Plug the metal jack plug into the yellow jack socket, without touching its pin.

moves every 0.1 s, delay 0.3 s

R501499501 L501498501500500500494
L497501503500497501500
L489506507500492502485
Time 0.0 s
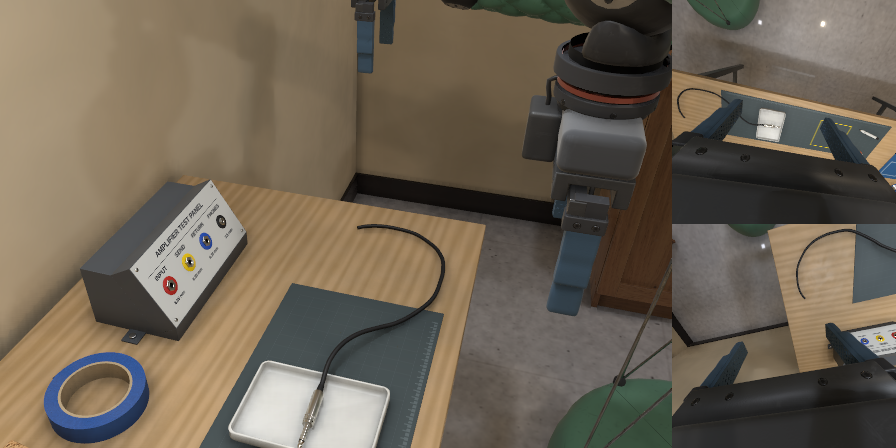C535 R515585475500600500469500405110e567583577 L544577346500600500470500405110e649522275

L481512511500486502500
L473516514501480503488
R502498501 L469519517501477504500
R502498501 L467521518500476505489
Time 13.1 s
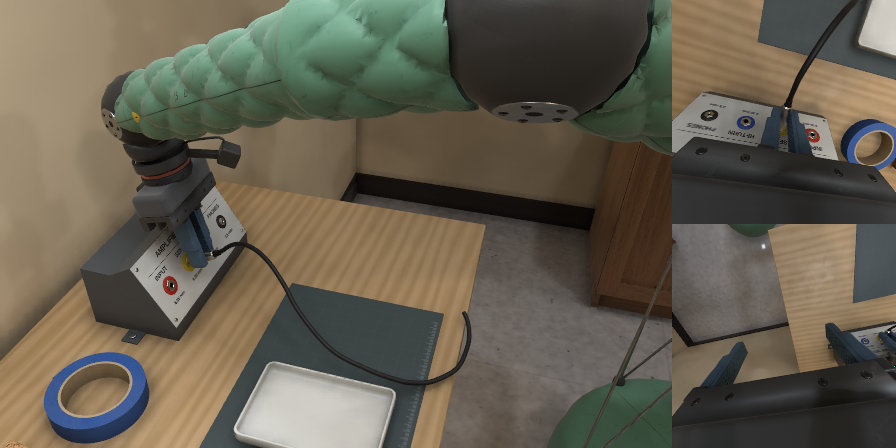C535 R515585475500600500469500405110e567582577 L456633417522597493470500405012e535529345

hold
hold
R501499500 L501498500500499500516
L500491500
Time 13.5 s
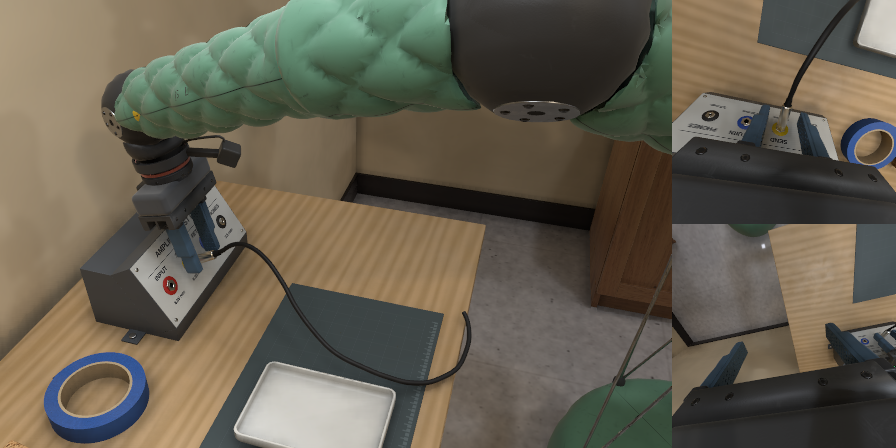C535 R516585475500600500470500405110e567582577 L456633417522597493469500405040e535529345

L500483501500500500522
L501474501
L504467500500500501529
L508462498
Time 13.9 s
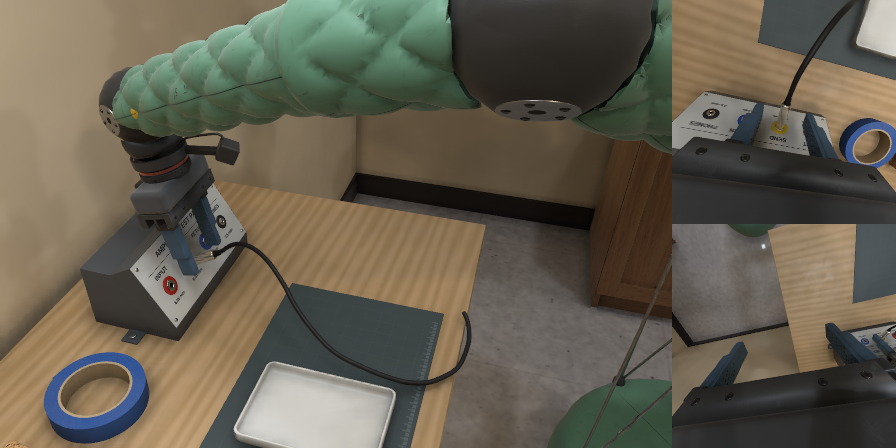C535 R515585475500600500469500405110e566582576 L456631417522597493470500405066e535529345

L512460497500500500511
L515463497
L516466497
L515472496
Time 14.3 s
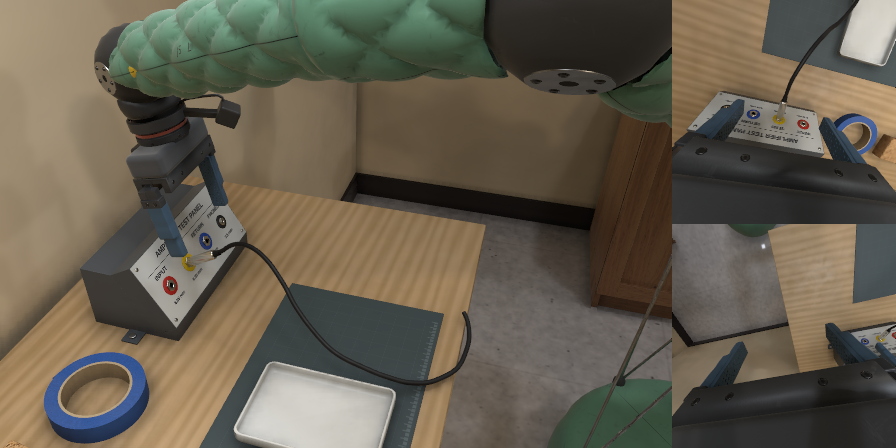C535 R515585475500600500469500405110e566582577 L458615416521597493470500405110e540522341

L513479497
L508488498
hold
hold
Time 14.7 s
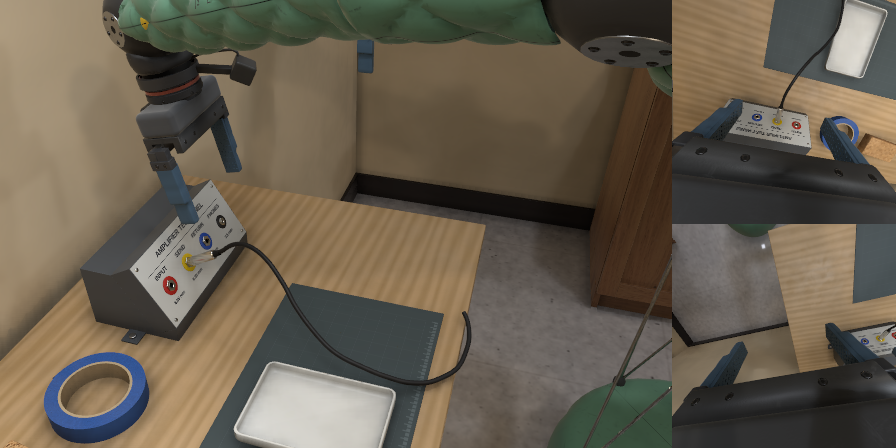C535 R515585475500600500469500405110e566582577 L464604415522597493470500405110e546517337

hold
hold
R502498501
hold
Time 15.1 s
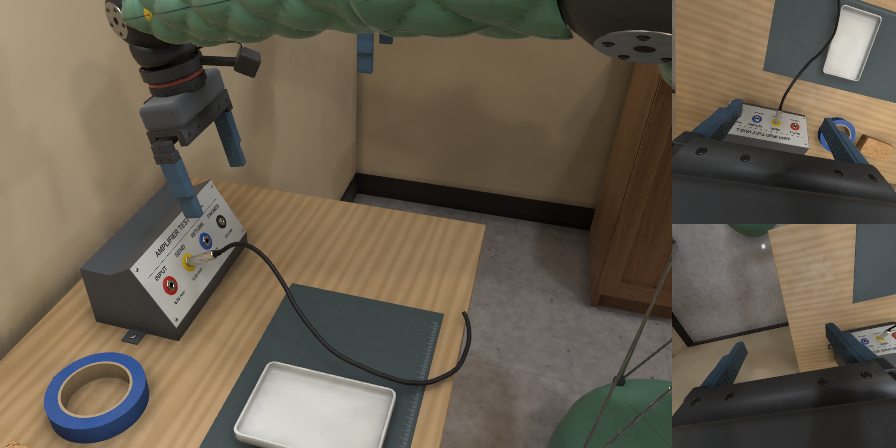C535 R515585475500600500469500405110e566582576 L464603414522597493470500405110e546517337

hold
hold
hold
hold
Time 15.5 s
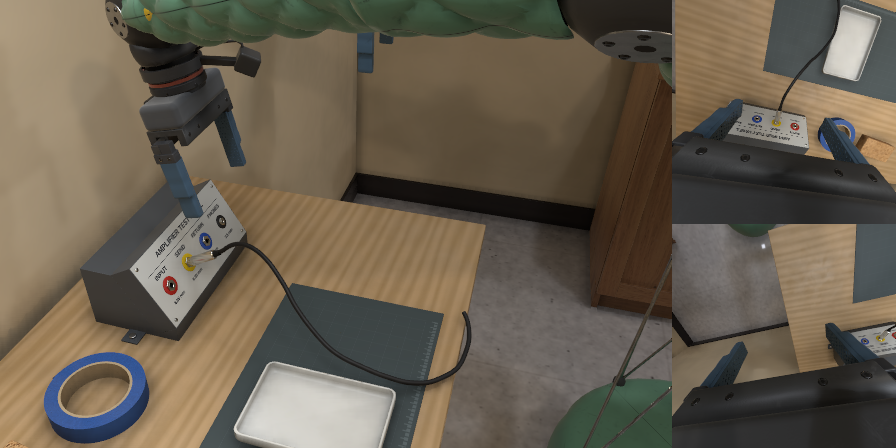C535 R515585475500600500470500405110e567582577 L464603414522597493470500405110e546517337

hold
hold
hold
hold
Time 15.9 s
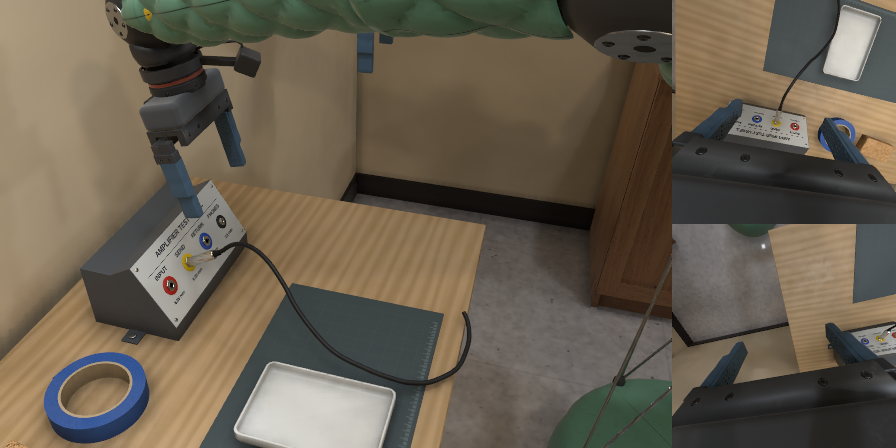C535 R515585475500600500469500405110e567582577 L464603414522597493470500405110e546517337

done
